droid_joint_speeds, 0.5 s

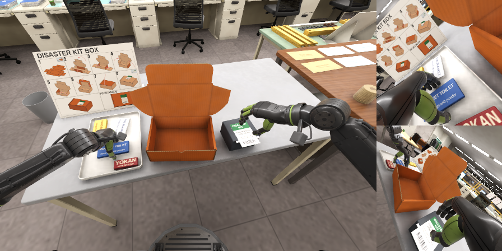R joints 22 58 -18 119 76 -58 -13, 454 -217 930, 18 18 -97, 66 71 26, 40, tips 16 19 124, 21 74 125, 4 74 125, -12 74 122, -28 77 109. L joints 24 61 -44 118 27 -70 64, 448 307 800, 0 0 -100, -97 -23 0, 70, tips 15 -4 124, 21 -89 125, 4 -89 125, -13 -90 121, -27 -91 108. Torso joints 399. Base. Head 0 50. Camera 98 0 1363, 64 0 -77, 0 -100 0

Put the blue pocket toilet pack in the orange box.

[0.00, 0.00, 0.00, 0.00, 0.00, 0.00, 0.00, 0.59, 0.000, 0.000, 0.000, 0.000, 0.000, 0.000, 0.000, 0.000, 0.000, 0.000, 0.000, 0.000, 0.000, 0.000, 0.000, 0.00, 0.00, 0.00, 0.00, 0.00, 0.00, 0.00, 0.61, 0.004, -0.050, -0.007, 0.000, 0.028, -0.001, 0.002, 0.018, -0.001, 0.000, 0.019, 0.000, 0.000, 0.014, -0.002, 0.000, 0.000, 0.000, 0.000, 0.00, 0.00]
